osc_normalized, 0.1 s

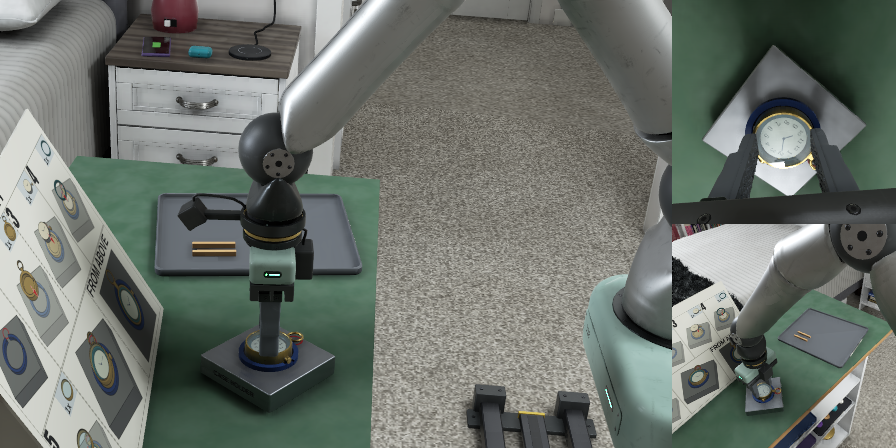R 523 77 57, 0 0 -100, 11 -99 0, 43. Base. Camera 441 1099 708, 1 -90 -45, -100 -5 6

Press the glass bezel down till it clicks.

[0.000, 0.000, 0.069, 0.000, 0.000, 0.000, 0.22, 0.000, 0.000, 0.000]
